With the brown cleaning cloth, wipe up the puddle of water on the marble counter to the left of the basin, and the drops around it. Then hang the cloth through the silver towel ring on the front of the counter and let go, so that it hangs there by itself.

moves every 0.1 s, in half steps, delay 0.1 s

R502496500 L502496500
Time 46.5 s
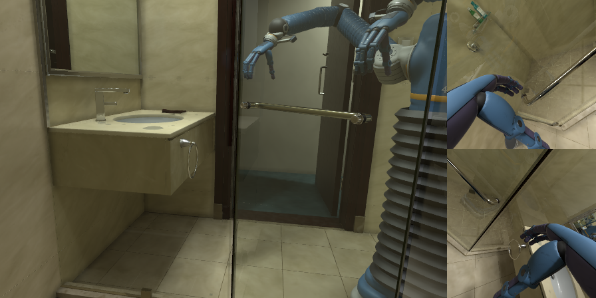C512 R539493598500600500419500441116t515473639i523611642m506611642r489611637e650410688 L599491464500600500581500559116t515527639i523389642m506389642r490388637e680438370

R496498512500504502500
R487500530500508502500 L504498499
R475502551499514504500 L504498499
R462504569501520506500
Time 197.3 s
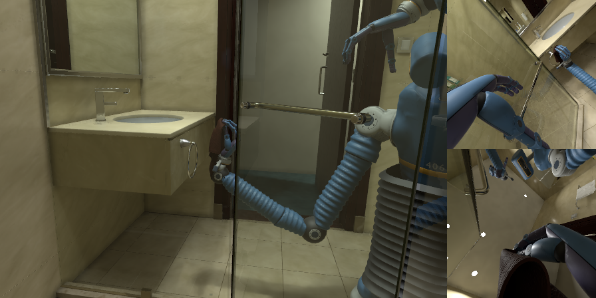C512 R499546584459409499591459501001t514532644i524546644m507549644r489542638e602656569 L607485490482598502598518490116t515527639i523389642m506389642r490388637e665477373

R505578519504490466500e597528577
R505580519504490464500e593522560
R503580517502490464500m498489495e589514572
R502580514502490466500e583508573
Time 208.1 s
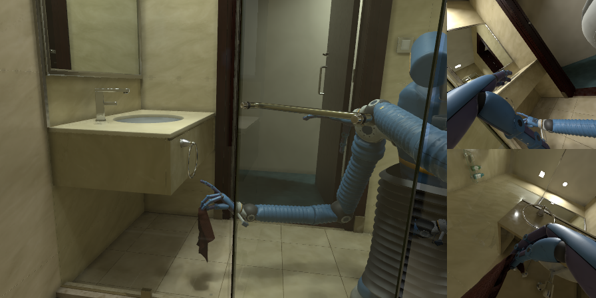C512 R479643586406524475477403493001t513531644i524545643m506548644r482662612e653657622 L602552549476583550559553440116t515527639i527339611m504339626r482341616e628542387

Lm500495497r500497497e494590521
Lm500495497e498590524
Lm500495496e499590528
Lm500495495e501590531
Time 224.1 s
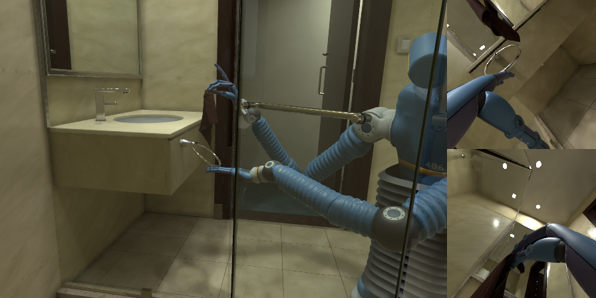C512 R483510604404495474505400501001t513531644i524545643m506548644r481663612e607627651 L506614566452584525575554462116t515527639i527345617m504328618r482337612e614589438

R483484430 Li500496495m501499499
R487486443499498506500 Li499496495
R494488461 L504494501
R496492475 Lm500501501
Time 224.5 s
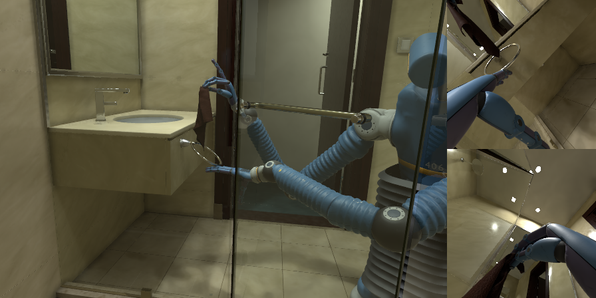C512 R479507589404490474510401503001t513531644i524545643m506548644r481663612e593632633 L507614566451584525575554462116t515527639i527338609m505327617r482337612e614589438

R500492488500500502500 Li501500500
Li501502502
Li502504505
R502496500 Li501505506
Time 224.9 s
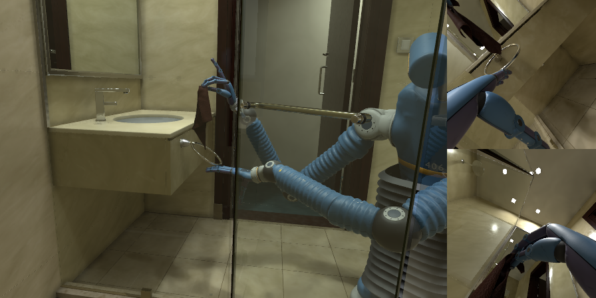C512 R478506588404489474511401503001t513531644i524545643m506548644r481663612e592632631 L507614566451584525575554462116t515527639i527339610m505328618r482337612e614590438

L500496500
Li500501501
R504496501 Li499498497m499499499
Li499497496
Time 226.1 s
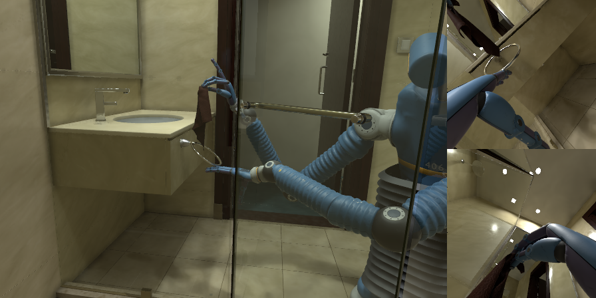C512 R478507588404489474511401503001t513531644i524545643m506548644r481663612e592633631 L506614566451584525575554462116t515527639i527339611m504328618r482337612e614590438

Li503501500
Li502501501
Li499501502
Li497501503
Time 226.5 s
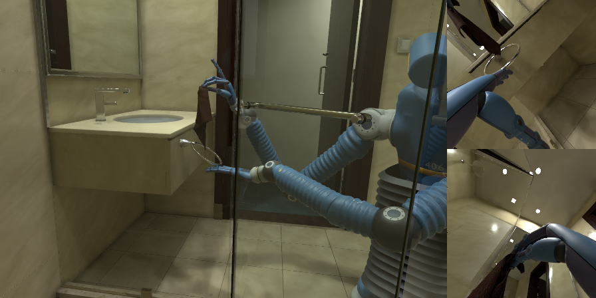C512 R478507588404489474511401503001t513531644i524545643m506548644r481663612e592633631 L506614566451584525575554462116t515527639i530340611m504328618r482337612e614590438

Li494502503
Li494500500
Li499499498
Li503498497m499499499
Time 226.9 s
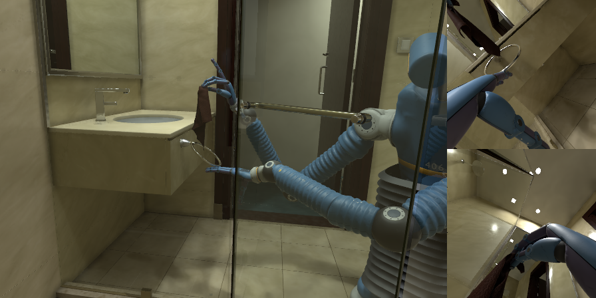C512 R478507588404489474511401503001t513531644i524545643m506548644r481663612e592633631 L506614566451584525575554462116t515527639i523341614m504328618r482337612e614590438

hold
Li506497497
Li506497496
Li505497497m501501501
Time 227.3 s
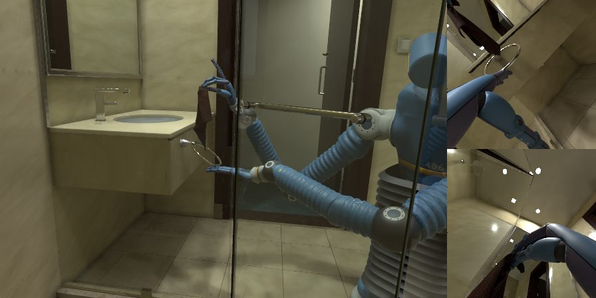C512 R478507588404489474511401503001t513531644i524545643m506548644r481663612e592633631 L506614566451584525575554462116t515527639i529338610m504327617r482337612e614590438

Li501499498
Li496501501
Li492501501
Li490504503
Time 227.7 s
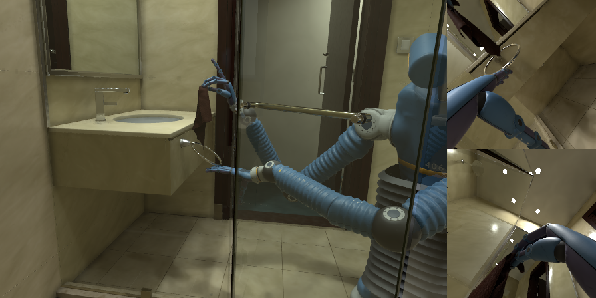C512 R478507588404489474511401503001t513531644i524545643m506548644r481663612e592633631 L506614566451584525575554462116t515527639i527338610m505328618r482337612e614590438

Li491504504
Li496504504
Li504500501
Li511498499
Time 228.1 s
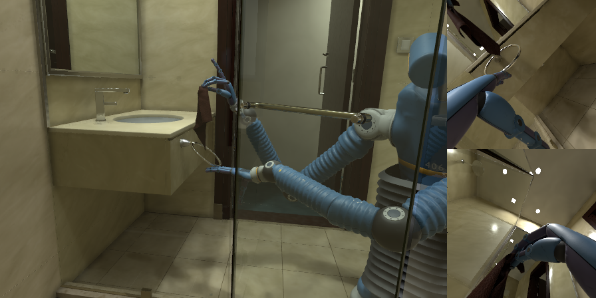C512 R478507588404489474511401503001t513531644i524545643m506548644r481663612e592633631 L506614566451584525575554462116t515527639i521343614m505328618r482337612e614589438

Li508497497m499499499
Li506496495
Li503495494
Li501495493
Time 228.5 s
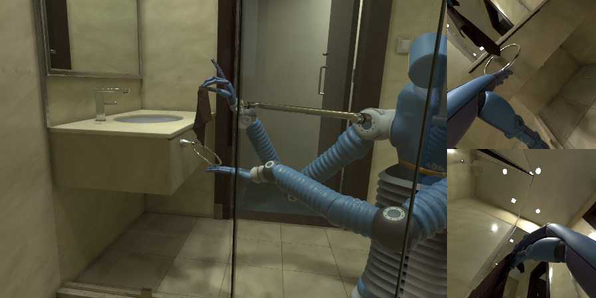C512 R478507588404489474511401503001t513531644i524545643m506548644r481663612e592633631 L506614566451584525575554462116t515527639i529339611m504327617r482337612e614590438

Li497497496
Li494501501m501501501
Li492504506
Li493508509
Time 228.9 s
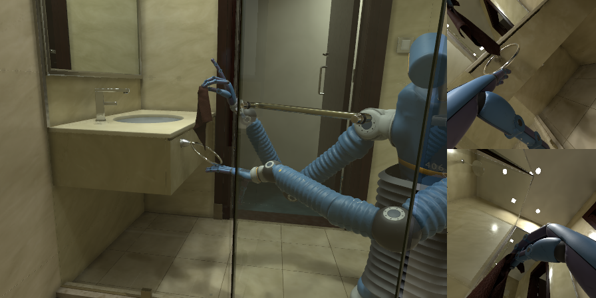C512 R478507588404489474511401503001t513531644i524545643m506548644r481663612e592633631 L506614566451584525575554462116t515527639i526337608m504328617r482337612e614590438

Li497509510
Li503506506
Li505498498m499499499
Li505495494m499499498
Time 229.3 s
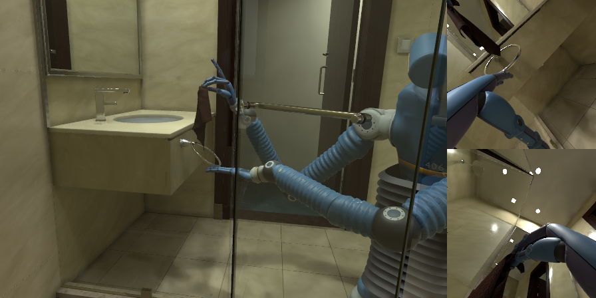C512 R478507588404489474511401503001t513531644i524545643m506548644r481663612e592633631 L506614566451584525575554462116t515527639i523346618m504328618r482337612e614589438

Li503494494m499498498
Li501497496
Li501496495m501500500
Li501497496m501501502
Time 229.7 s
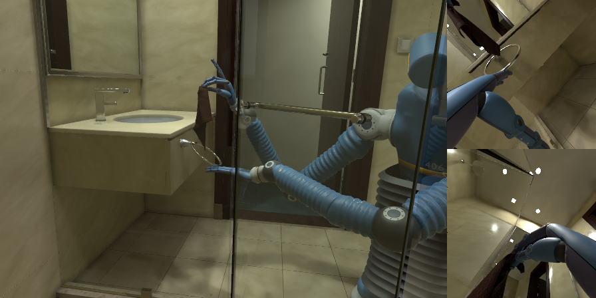C512 R478507588404489474511401503001t513531644i524545643m506548644r481663612e592633631 L506614566451584525575554462116t515527639i527340611m504326616r482337612e614590438

Li501496496
Li501499499m500501501
Li500502502m500500499
Li500504504m500497496
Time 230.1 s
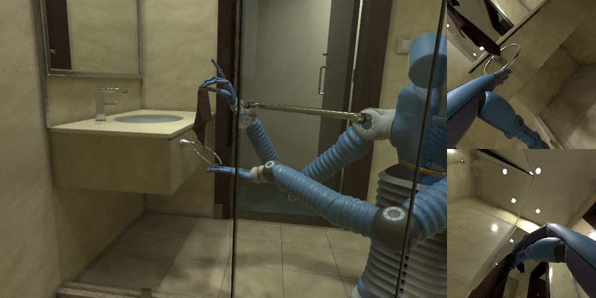C512 R478507588404489474511401503001t513531644i524545643m506548644r481663612e592633631 L506614566451584525575554462116t515527639i528337608m504329620r482337612e614590438

Li499505505
Li499505505m500494492
Lm500496495
Li499499500
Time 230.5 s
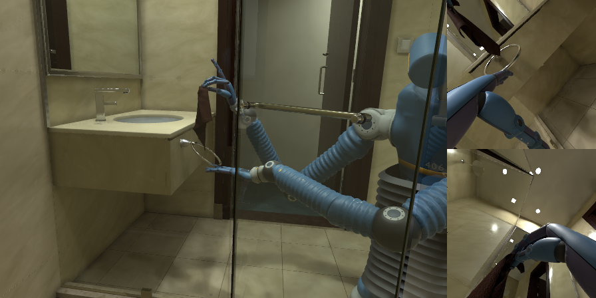C512 R478507588404489474511401503001t513531644i524545643m506548644r481663612e592633631 L506614566451584525575554462116t515527639i527343615m504327617r482337612e614590438

Li499496497
Li500495495m500501500
Li501496495m500500499
Li501498498
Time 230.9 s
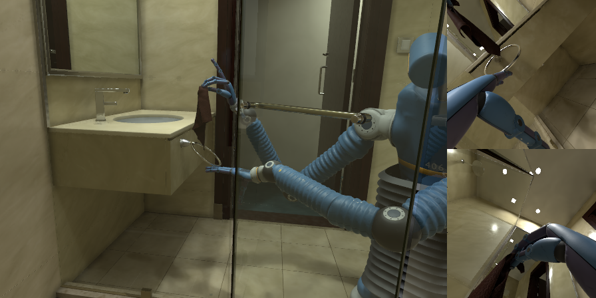C512 R478507588404489474511401503001t513531644i524545643m506548644r481663612e592633631 L506614566451584525575554462116t515527639i526339612m504325615r482337612e614590438

Li501500500m500503503
Lm500507507
Lm500509510
hold
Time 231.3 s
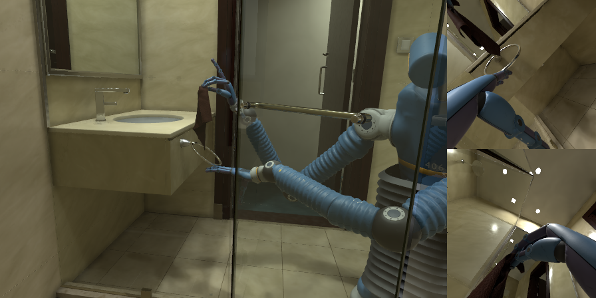C512 R478507588404489474511401503001t513531644i524545643m506548644r481663612e592633631 L506614566451584525575554462116t515527639i527339611m504330619r482337612e614590438

Li500500499m500499499
Li500499497m500495495
hold
Li500498497m500497497
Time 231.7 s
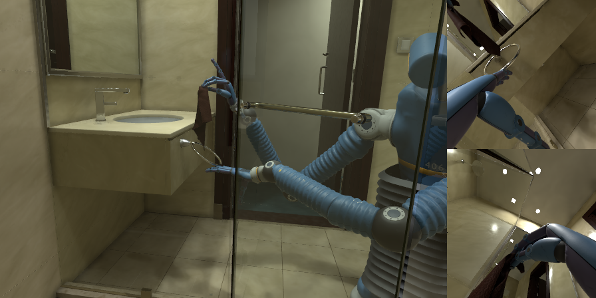C512 R478507588404489474511401503001t513531644i524545643m506548644r481663612e592633631 L506614566451584525575554462116t515527639i527339610m504330619r482337612e614590438

Li500498499
Li500503505
Li500505507
Li500506507
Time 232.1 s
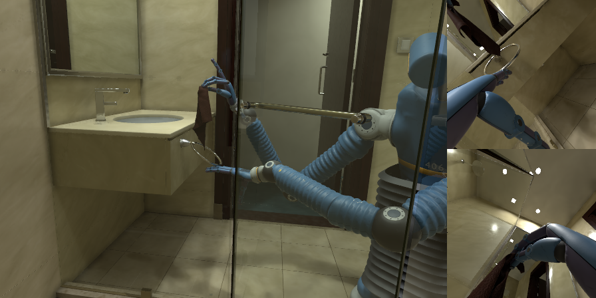C512 R478507588404489474511401503001t513531644i524545643m506548644r481663612e592633631 L506614566451584525575554462116t515527639i527340612m504328617r482337612e614590438

Li500502502
Li500498498
Li500496495
hold
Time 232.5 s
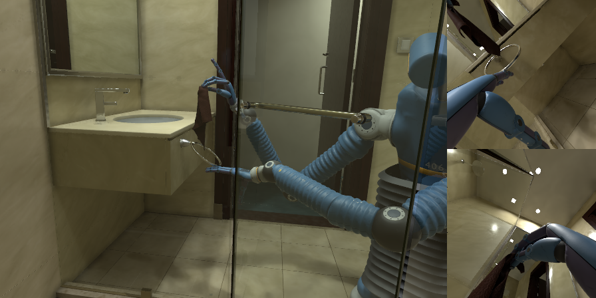C512 R478507588404489474511401503001t513531644i524545643m506548644r481663612e592633631 L506614566451584525575554462116t515527639i527342614m504328617r482337612e614590438

Lm500500501
Li500498497m500499500
Li500497497
Li500497496m500501500
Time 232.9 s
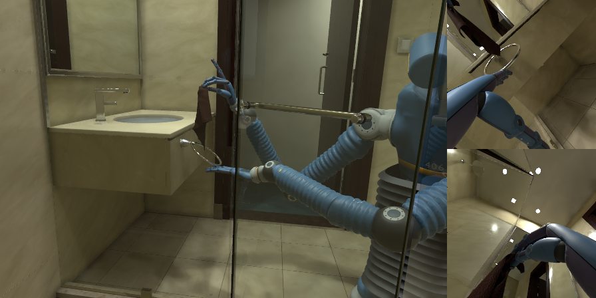C512 R478507588404489474511401503001t513531644i524545643m506548644r481663612e592633631 L506614566451584525575554462116t515527639i527340611m504327617r482337612e614590438

Li500498499m500499498
Lm500500499
Li501502503
Li501504505m500501501
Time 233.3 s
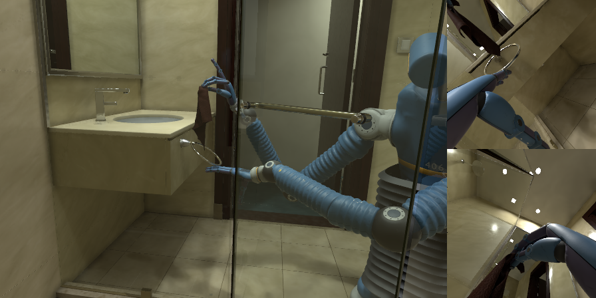C512 R478507588404489474511401503001t513531644i524545643m506548644r481663612e592633631 L506614566451584525575554462116t515527639i527337609m504327616r482337612e614590438

Li501503503
Li500500499
Li499500499m500500501
Li499498498
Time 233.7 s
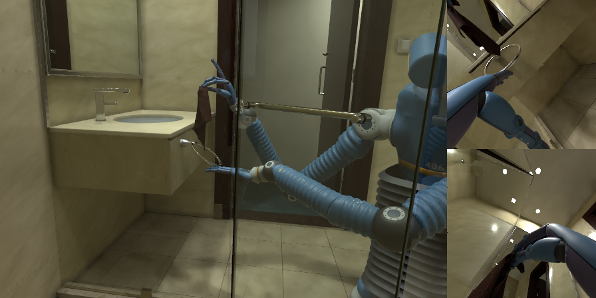C512 R478507588404489474511401503001t513531644i524545643m506548644r481663612e592633631 L506614566451584525575554462116t515527639i528341613m504328617r482337612e614590438

Li499497497
Li499497496m500501500
Li499498497m500500499
Li500499498
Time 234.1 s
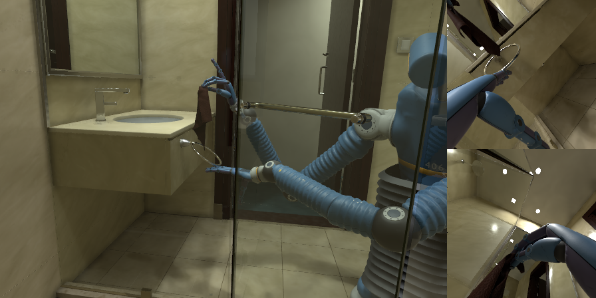C512 R478507588404489474511401503001t513531644i524545643m506548644r481663612e592633631 L506614566451584525575554462116t515527639i526338609m504328618r482337612e614590438

Li501500500
Li502502502
Li502503504
Li502504505
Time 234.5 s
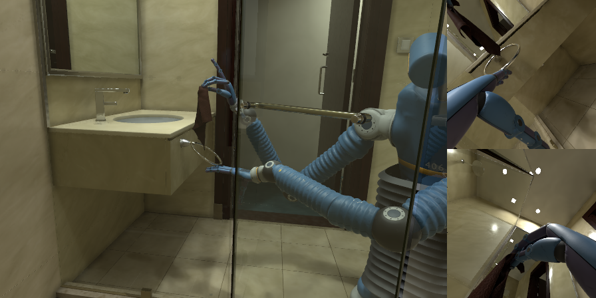C512 R478507588404489474511401503001t513531644i524545643m506548644r481663612e592633631 L506614566451584525575554462116t515527639i527339610m504328617r482337612e614590438

Li501503504
Li500501501
Li499498498
Li498497497m500500501
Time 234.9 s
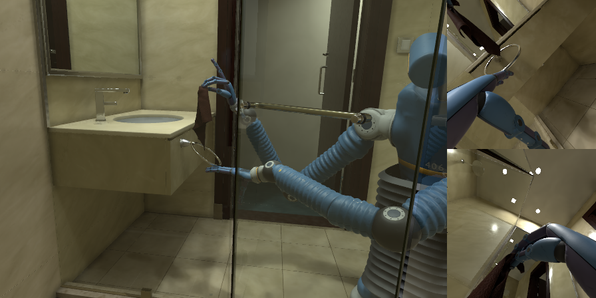C512 R478507588404489474511401503001t513531644i524545643m506548644r481663612e592633631 L506614566451584525575554462116t515527639i528342614m504328617r482337612e614590438

R502496500
R502506500 Li499498497
R502524498 Li499498497m500501500
R503544496 Li500496494m500500499
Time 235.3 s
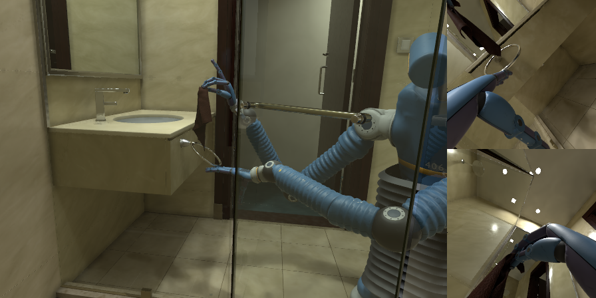C512 R478508588404489474511401503001t513531644i524545643m506548644r481663612e593633631 L506614566451584525575554462116t515527639i527340612m504328618r482337612e614589438

R505560497 Li500498496m500500499
R505572497500500500500 Li501499498
R503578496 Li502502502
R503580496 Li502504506
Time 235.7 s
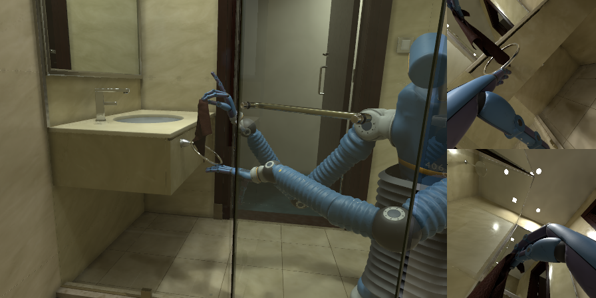C512 R479523587404489474510401503001t513531644i524545643m506548644r481663612e602640628 L506614566451584525575555462116t515527639i527337608m504328618r482337612e614590438

R503580496 Li502505507
R502578498 Li500505507
R502574498 Li499503504
R503566496 Li498499499m500499500
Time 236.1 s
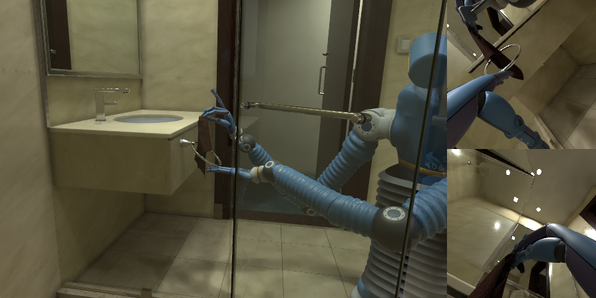C512 R479541587404489474510401503001t513531644i524545643m506548644r481663612e614648623 L506614566451584525575554462116t515527639i528343616m504328618r482337612e614590438

R503556496 Li499496495
R502542498 Lm501499500
R502530498 Li500496495
R502514498 Li500496494m500499499
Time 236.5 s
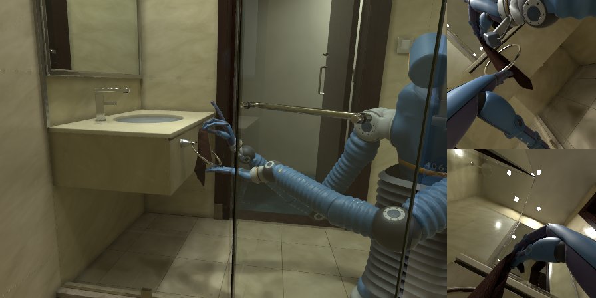C512 R479553586404489474510401503001t513531644i524545643m506548644r481663612e622653620 L506614566451584525575554462116t515527639i527340612m504327617r482337612e614590438

Li500496494m500497496
R502496500500500498500
Li500499499m500499499
Li500504506m500502502
